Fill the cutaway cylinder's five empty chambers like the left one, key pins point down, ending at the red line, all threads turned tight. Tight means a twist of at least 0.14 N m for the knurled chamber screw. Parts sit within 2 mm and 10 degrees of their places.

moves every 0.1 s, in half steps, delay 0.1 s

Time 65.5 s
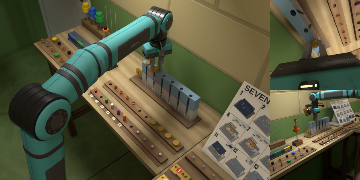C544 R519692478500600500403500476024

R498498500500398500507
R498498499500374500500
R499496497500370500500
R500496497500370500500
R500496497500368500500
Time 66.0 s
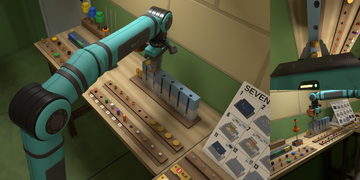C544 R519692478500600500459500409031

R499498498500368500500
R500498498500370500500
R498498500500376500500
R498498500500444500500
R498498499500534500485
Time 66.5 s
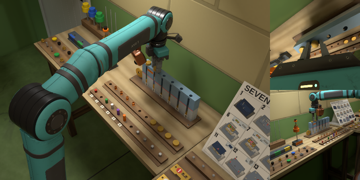C544 R519692478500600500545500411031

R499498497500602500500
R499498497500626500500
R498498498500630500500
R498498498500632500500
R500498498500632500500
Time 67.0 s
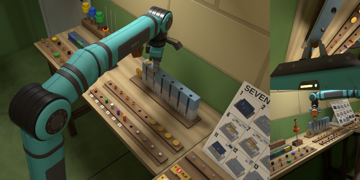C544 R519692478500600500460500408024

R499498498500632500500
R499498498500630500500
R499498499500624500500
R498498499500556500500
R498498499500466500510
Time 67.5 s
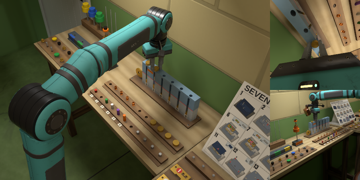C544 R519692478500600500403500476024

R498498500500398500507
R498498499500374500500
R499496497500370500500
R500496497500368500500
R500496497500368500500
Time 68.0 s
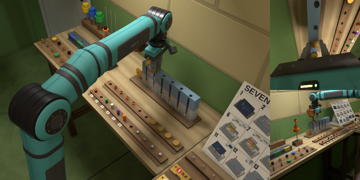C544 R519692478500600500459500409031

R500498500498370501500
R500498500498370500500
R498498500500376500500
R498498498500444500500
R497498497500534500485
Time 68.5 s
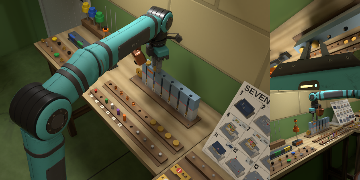C544 R519692478500600500548500412031

R499498497500602500500
R498498499500626500500
R498498500500632500500
R500498498500632500500
R500498498500632500490
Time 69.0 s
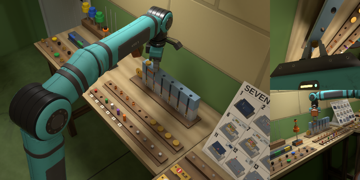C544 R519692478500600500460500409024

R499498498500630500500
R499498498500630500500
R499498499500624500500
R498498499500556500500
R498498499500466500510
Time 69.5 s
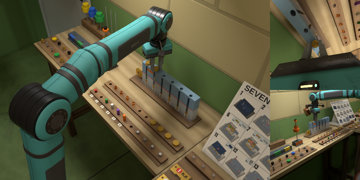C544 R519692478500600500403500476024

R498498500500398500507
R500498500500374500500
R499496497500370500500
R500496497500368500500
R499496498500368500500
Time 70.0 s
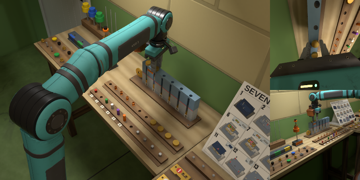C544 R519692478500600500459500409031

R499498498500370500500
R500498498500370500500
R498498498500376500500
R498498498500444500500
R498498499500534500485
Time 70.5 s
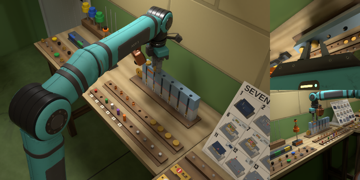C544 R519692478500600500548500412031

R498498499500602500500
R498498499500626500500
R498498500500630500500
R500498498500632500500
R498498498500500500500
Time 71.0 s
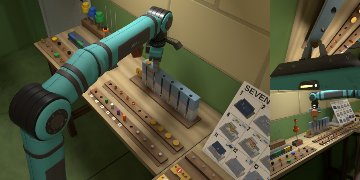C544 R519692478500600500453500412025

hold
hold
hold
R500498498
hold
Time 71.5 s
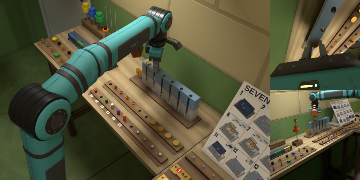C544 R519692478500600500480500402024

R500498498500514500500
R500498498500540500500
R500498498500560500500
R499498498500566500500
R499498498500558500500
R499498498500548500500
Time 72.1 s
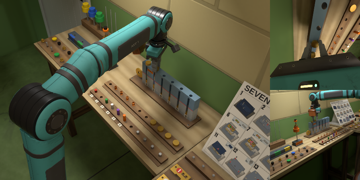C544 R519692478500600500448500415025

R499498498500538500500
R499498498502528499500
R499498498502518499500
hold
R499498499500504500500
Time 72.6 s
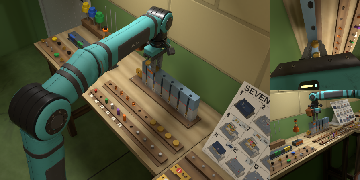C544 R519692478500600500429500429024

hold
hold
R499498499500502500510
R499498499500502500509
hold
hold
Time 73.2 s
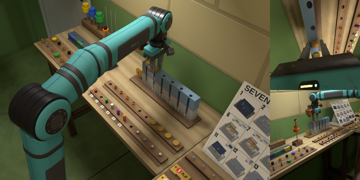C544 R519692478500600500428500430033

R499492499500498500500
R497478494500488500500
R490466485500476500500
R469468457500464500500
R449480431500456500491
R430490408500450500500
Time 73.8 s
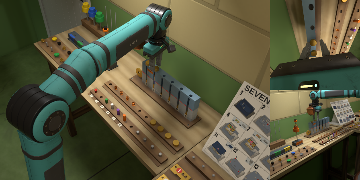C544 R516688474500600500441500419033

R423496400500446500500
R421498396500444500500
R422502395500442500500
R424510395500444500500
R426526401498444500500
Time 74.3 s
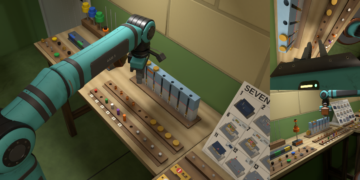C544 R499687450500600501481501402024

R435552415498448500500
R446576431498452500500
R463590453500460500500
R479586472500468500500
R492568488500480502500
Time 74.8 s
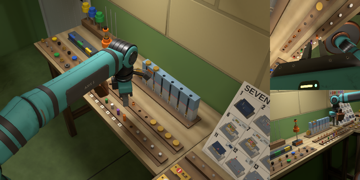C544 R486704434501600500521500402024

R497546495
R499526498
R499512498
R499504498
hold
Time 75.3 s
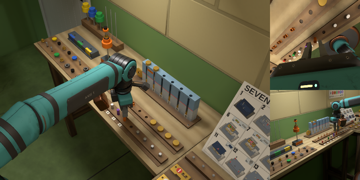C544 R486711433500600500525500403024

hold
R500500500
R500512500
R498524499500498500500
R499524498
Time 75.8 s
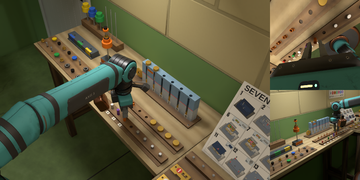C544 R486714433500600500526500403024

R499516498
R501508498
hold
hold
R498498499501500498484
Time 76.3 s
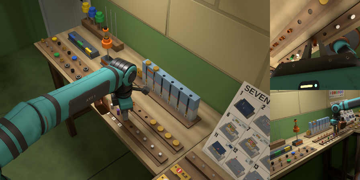C544 R486716433500600500526500403023

hold
hold
hold
R499494498500500500496
R499480498500500500504
R501460498
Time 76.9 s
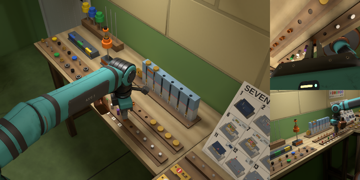C544 R486715433500600500526500403011

R502430501
R505406503
R515390512
R527386524
R545394539
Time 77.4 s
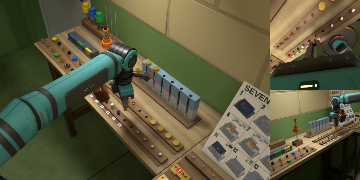C544 R489695436500600500526500403011

R561408552
R576428562
R586448571
R591470576500500500500
R595486579
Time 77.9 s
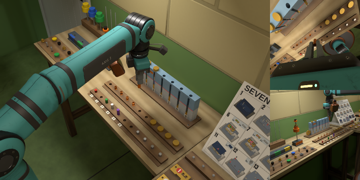C544 R508679452500600500526500403011

R595496578
R592500574
R578504564
R563510552
R535516530
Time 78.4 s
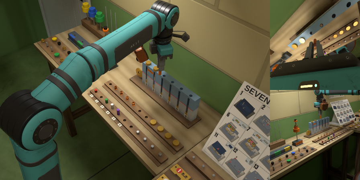C544 R525680466500600500526500403011

R515518512
R502512501
R499506498
hold
hold
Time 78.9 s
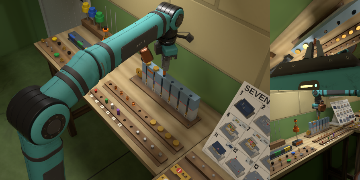C544 R527683468500600500526500403011

hold
R498502499
R501506498
R501516498
R499524498
R498532499
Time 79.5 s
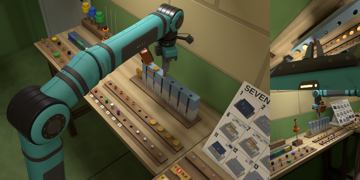C544 R527686468500600500526500403011

R498534499
R498528499
R499518498
R499506498
hold
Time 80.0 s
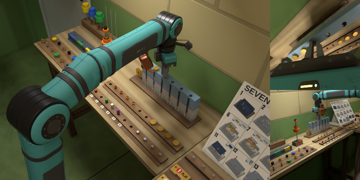C544 R527692468500600500526500403011

hold
R498498499500500500513
hold
hold
hold
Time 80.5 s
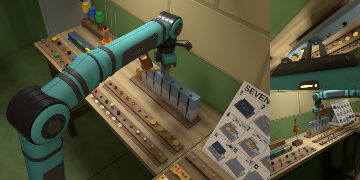C544 R527692468500600500526500403024

R499496498
R496484493
R490470483
R476468458
R462476432
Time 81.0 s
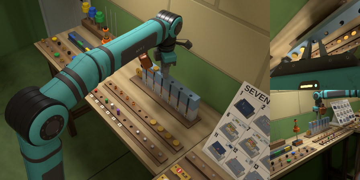C544 R525688464500600500526500403024

R450486408
R445492396
R442496393
R440500393
R440506393
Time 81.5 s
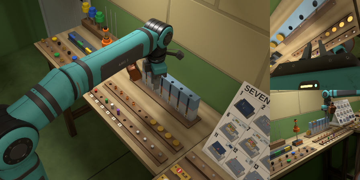C544 R514687443500600500526500403024

R442516393
R446536400
R452556410
R460578427
R470592444
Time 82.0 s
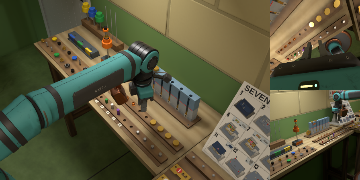C544 R501699420500600500526500403024

R480594466
R490584483
R496562493
R497542495
R499524498
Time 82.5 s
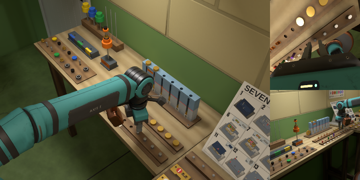C544 R499715416500600500526500403024

R499512498
R500504500
hold
hold
hold
R498510499
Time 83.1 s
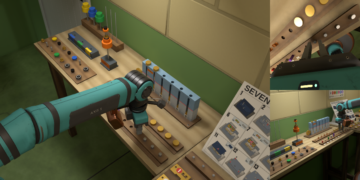C544 R499717417500600500526500403024

R498522499
R499524498
R499518498
hold
hold
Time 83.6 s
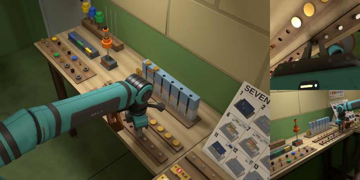C544 R499721416500600500526500403024

hold
R498498499500500500484
hold
hold
hold
R501488498
